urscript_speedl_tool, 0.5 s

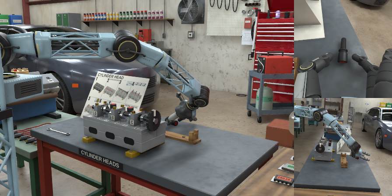R 156 494 1681, -38 64 67, 83 -9 56, 56, tips 0 -41 175, 30 123 159, 0 38 178, -30 124 157. Camera 524, 0 21 98, 100 0 0

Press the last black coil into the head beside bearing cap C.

speedl(in_tool([-0.003, 0.001, 0.002, -0.01, 0.00, 0.01]), a=5)
rq_move(176)
set_thumb([0.000, 0.009, 0.000])
set_index([0.000, 0.000, 0.000])
set_middle([0.000, -0.010, 0.000])
set_ring([0.000, 0.000, 0.000])
